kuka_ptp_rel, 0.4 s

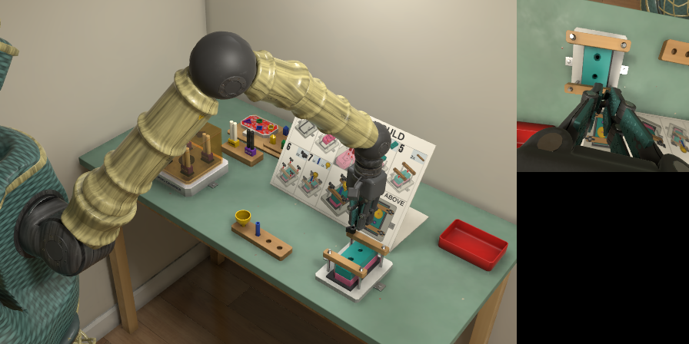R joints 165 31 -33 104 -21 -47 -6, 547 -686 143, 0 1 -100, 35 94 1, 13. Torso joints 536. Base. Camera -670 -1052 1230, 70 38 -60, 47 -88 0

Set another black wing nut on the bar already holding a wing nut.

PTP_REL {A1 -3.02, A2 1.44, A3 -3.28, A4 -5.02, A5 3.67, A6 -0.40, A7 -13.71}
GRIP(0.0)
